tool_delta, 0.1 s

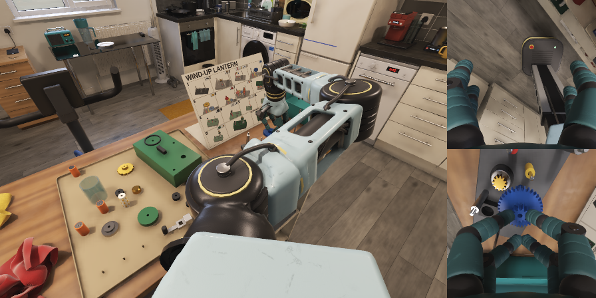R 191 456 652, 15 98 14, -68 0 73, 11, tips 18 -15 131, 19 12 130, -19 6 130, -19 -6 131. L -303 283 -277, 0 100 0, 12 0 99, 112, tips 19 66 131, 19 -66 131, -19 -66 131, -19 66 131. Base. Head -83 41. Camera 565, 0 66 75, 100 0 0

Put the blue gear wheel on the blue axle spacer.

R500501503500500500489t500504499i500494497m500495498r500506498 L500500500 B500500500
